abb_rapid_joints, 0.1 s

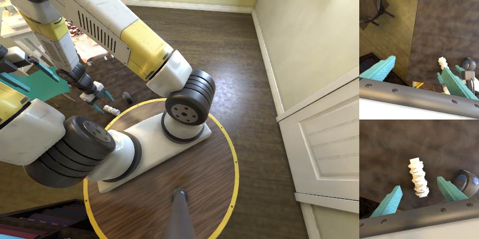R joints -41 56 -3 104 -12 27 12, 477 179 88, 0 0 -100, 62 -79 0, 84. L joints 17 24 -3 104 -10 49 -14, 550 344 289, 0 0 -100, 0 -100 0, 110. Camera -81 -27 708, 38 -21 -90, -47 -88 0
T_ROB_R: MoveAbsJ [-40.9,55.9,-2.5,103.5,-11.8,26.6,12.0], vmax, fine, tool0;
T_ROB_R: g_MoveTo 84.0;
T_ROB_L: MoveAbsJ [17.0,24.4,-3.1,103.6,-9.7,49.3,-13.7], vmax, fine, tool0;
T_ROB_L: g_MoveTo 110.0;

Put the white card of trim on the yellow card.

T_ROB_R: MoveAbsJ [-40.8,56.4,-2.6,103.3,-11.8,26.3,12.0], vmax, fine, tool0;
